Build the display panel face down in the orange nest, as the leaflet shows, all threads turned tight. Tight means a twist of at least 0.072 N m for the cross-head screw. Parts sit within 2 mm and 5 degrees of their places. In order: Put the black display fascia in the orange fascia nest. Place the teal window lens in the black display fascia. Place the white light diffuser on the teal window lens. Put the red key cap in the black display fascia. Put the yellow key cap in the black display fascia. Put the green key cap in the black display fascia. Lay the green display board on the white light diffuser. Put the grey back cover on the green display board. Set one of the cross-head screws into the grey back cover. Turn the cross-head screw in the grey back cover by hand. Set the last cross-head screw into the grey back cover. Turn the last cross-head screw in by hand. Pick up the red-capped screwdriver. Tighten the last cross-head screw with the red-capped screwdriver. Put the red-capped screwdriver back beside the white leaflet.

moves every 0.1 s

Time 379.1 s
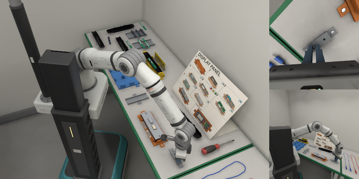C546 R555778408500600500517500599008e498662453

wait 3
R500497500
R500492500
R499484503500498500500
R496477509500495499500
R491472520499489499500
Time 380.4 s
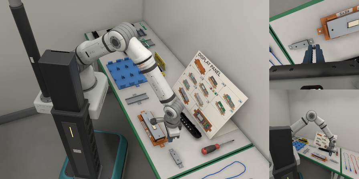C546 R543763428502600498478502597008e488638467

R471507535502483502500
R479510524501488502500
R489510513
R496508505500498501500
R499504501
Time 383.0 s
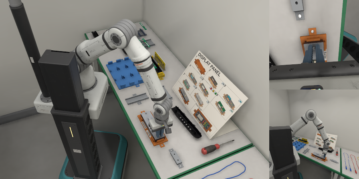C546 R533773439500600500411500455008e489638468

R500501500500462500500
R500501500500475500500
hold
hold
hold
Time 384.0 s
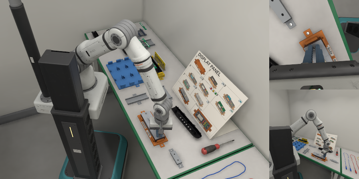C546 R533773439500600500401500512008e489638468

R500500500500563500500
R500500500500564499500
R500500500500564499500
R500500500500563500500
R500500500500563500500
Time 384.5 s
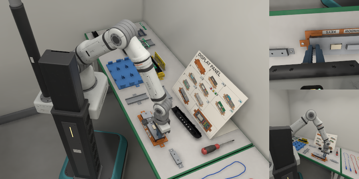C546 R533773439500600500467500594008e489638468

R500499500500564500500
R500499500500564500500
R500499501500563500500
R500500501500563500500
R500500500500564500500
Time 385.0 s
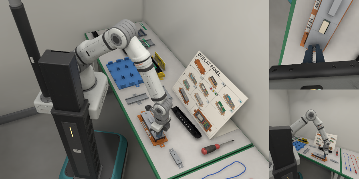C546 R533773439499600500570501571008e489638468

R500500500500564500500
R500499500500563499500
R500499500500563499500
R500499500500564500500
R500500500500564500500
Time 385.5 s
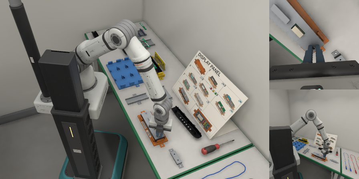C546 R533773439500600500595500468008e489638468

R500500501500563500500
R500499501500563500500
R501499500500564500500
R501499500500564500500
R500500500500563500500
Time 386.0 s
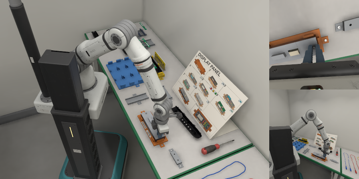C546 R534773439500600500513500401008e489638468

R500500500500560500510
R500499500500539500507
R500499500499516500500
R500499500499503500500
R500500501
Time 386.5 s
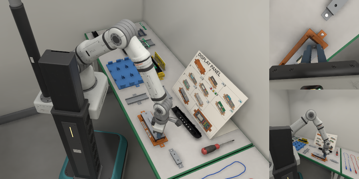C546 R534773439500600500467500406015e489638468

hold
hold
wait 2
R500500500500475500500
R500500500500450500500
R499500500500438500500
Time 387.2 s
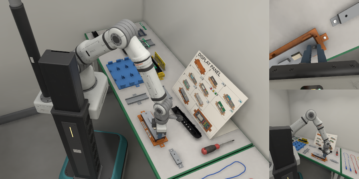C546 R534773439500600500510500401015e489638468

R499500500500437500500
R500500500500436501500
R500500500500436501500
R500500500500437500500
R500500500500437500500
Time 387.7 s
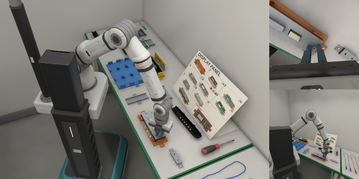C546 R533773439500600500594500465015e489638468

R500500500500437500500
R500500501500436501500
R500500500500436501500
R500500500500436500500
R500500500500437500500
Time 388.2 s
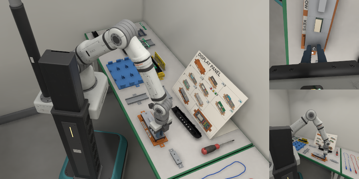C546 R533773439500600500572500569015e489638468

R500500500500437500500
R500500501500437501500
R500500500500436501500
R500500500500436500500
R500500500500436500500
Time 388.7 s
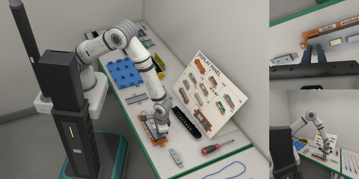C546 R533774439500600500470500595015e489638468

R500500500500437500500
R500500500500437500500
R500500500500437500500
R500500500500436500500
R500500500500436500500
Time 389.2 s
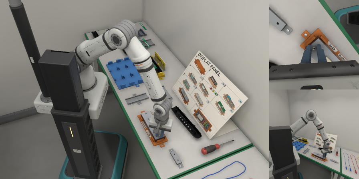C546 R534774439500600500401500514015e489638468

R500500500500437500500
R500500500500437500500
R500499501500440500485
R500499501500461500500
hold
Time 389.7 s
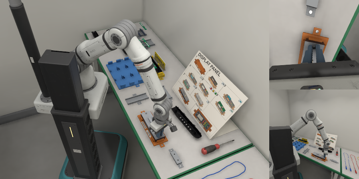C546 R533773440500600500427500432009e489638468

R500500500500498500500
hold
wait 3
R500500500500525500500
R500500500500549500500
R500500500500562500500
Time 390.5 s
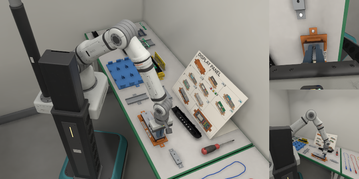C546 R533773440500600500405500469008e489638468

R500500500500563500500
R500500500500564500500
R500500500500564500500
R500500500500563500500
R500500500500563500500
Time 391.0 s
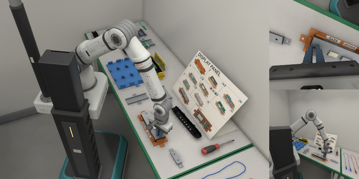C546 R534774439500600500430500571008e489638468

R499500500500564500500
R499500500500564500500
R499500500500564500500
R499500501500563500500
R499500501500563500500
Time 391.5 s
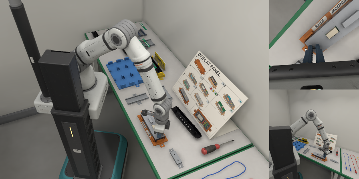C546 R533774439500600500534500594008e489638468

R499500500500563500500
R500500500500564500500
R500500500501564500500
R500500501501564500500
R500500501500563500500
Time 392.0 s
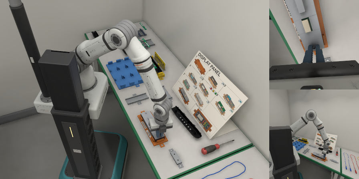C546 R533774439500600500599500511008e489638468

R500500501500563500500
R500500501500564500500
R500500500500564500500
R500500500500563500500
R500500500500563500500
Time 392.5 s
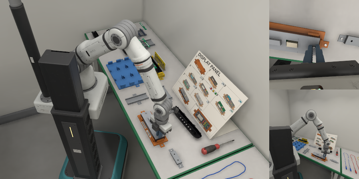C546 R533774439499600500554500416008e489638468

R500500500500564500500
R500500500500564500500
R500500500499560500510
R500500500499539500507
R500500500500516500500
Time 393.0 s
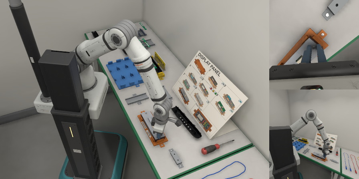C546 R533774439500600500467500406015e490638468

hold
R500499500
hold
hold
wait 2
R500500500500475500500
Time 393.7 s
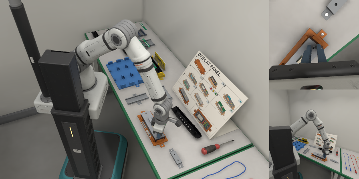C546 R533773439499600500466500406015e489638468

R500500500500450500500
R500500500500438500500
R500500500500437500500
R500500500500437500500
R500500500500436500500
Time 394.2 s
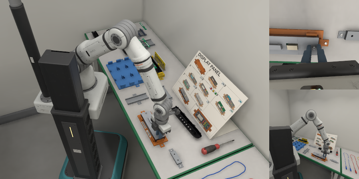C546 R533774439500600500560500420015e489638468

R500500500500436500500
R500500501500436500500
R500500501500437500500
R500499500500437500500
R500499500500437501500
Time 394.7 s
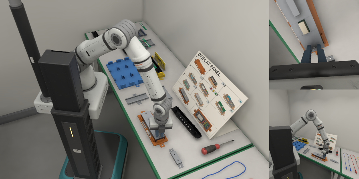C546 R533774439500600500598500519015e489638468

R500500500500436501500
R500500500500436500500
R500500500500437500500
R500500500500437500500
R500500501500436501500
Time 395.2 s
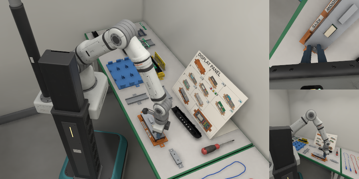C546 R533774439500600500526500597015e489638468

R500500500500436500500
R500500500500437500500
R500500500500437500500
R500500500500436500500
R500499500500436500500
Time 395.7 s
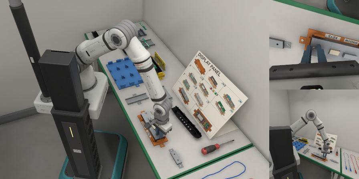C546 R533774439500600500424500565015e489638468

R500499500500437500500
R500500500500437500500
R500500500500437500500
R500500500500436500500
R500500500500440500485
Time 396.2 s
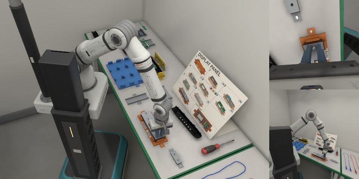C546 R533774439500600500408500461015e489638468

R500500501500461500500
hold
hold
hold
hold
hold
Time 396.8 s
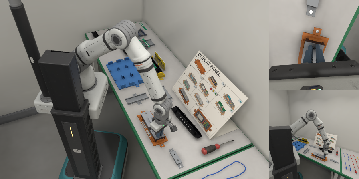C546 R533774440499600500426500432008e490638468

R500499500500524500500
R500499500500549500500
R500500500500562500500
R500500500499563500500
R500500500499564500500
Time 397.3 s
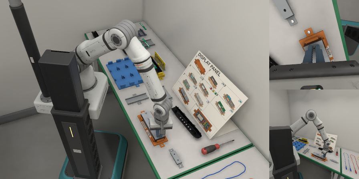C546 R533774439500600500400500502008e489638468

R500499500500564500500
R500499500500563500500
R500500500500563500500
R500500500500563500500
R500500500500564500500
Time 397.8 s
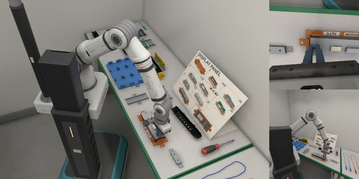C546 R533774439500600500458500591008e490638468

R500499500500564500500
R500499500500564500500
R500499500500563500500
R500500500500563500500
R500500500500563500500
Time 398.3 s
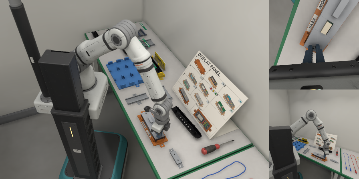C546 R533774439500600500563500578008e490638468

R500500501500564500500
R500499501500564500500
R500499500500563500500
R500499500500563500500
R500500500500564500500
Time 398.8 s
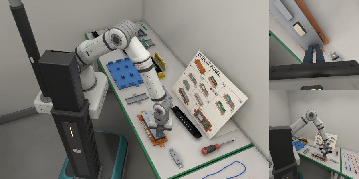C546 R533774439500600500598500478008e489638468

R500500500500564500500
R500500500500563500500
R500499500500563500500
R500499501500564500500
R500499501500564500500
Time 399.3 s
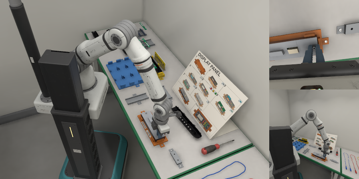C546 R533774439500600500523500403008e489638468

R500500500500559500510
R500500500500539500506
hold
R500499500500503500500
hold
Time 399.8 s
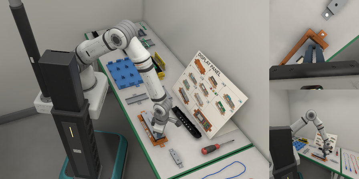C546 R533774439500600500466500406008e489638468

hold
hold
hold
hold
R500500501500475500500
R500500501500450500500
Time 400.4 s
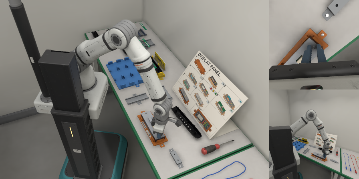C546 R534774439500600500477500403014e489638468

R500500500500438500500
R500500500500437500500
R500500500500437500500
R500500500500436500500
R500500500500436500500
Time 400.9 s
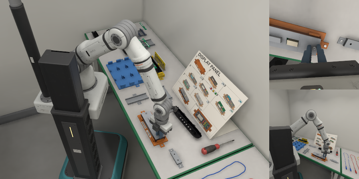C546 R534774439500600500577500436014e489638468

R500500500500437500500
R500500500500437500500
R500499500500437500500
R500499500500436500500
R500500500500436500500
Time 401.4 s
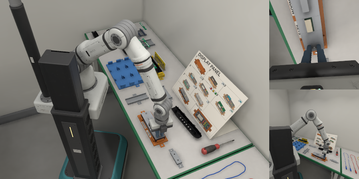C546 R534773439500600500591500541014e489638468

R500500501500437500500
R500500500500437500500
R500500500500437500500
R500500500499436500500
R500500500499436500500
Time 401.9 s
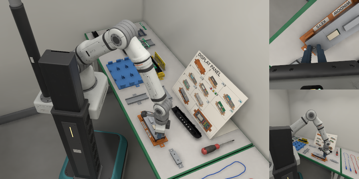C546 R534774439500600500504500600014e489638468

R500499501500436500500
R500500500500437501500
R500500500500437500500
R500500500500437500500
R499499500500437500500
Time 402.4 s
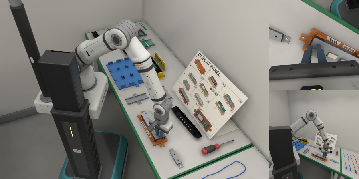C546 R534774439500600500412500547014e489638468

R500500500500436500500
R500500500500436500500
R500500500500437500500
R500499500500441500486
R500500500500461500500
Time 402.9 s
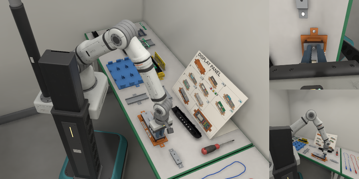C546 R533774439500600500418500443014e489638468

hold
R500500500
hold
hold
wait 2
R500500500500525500500
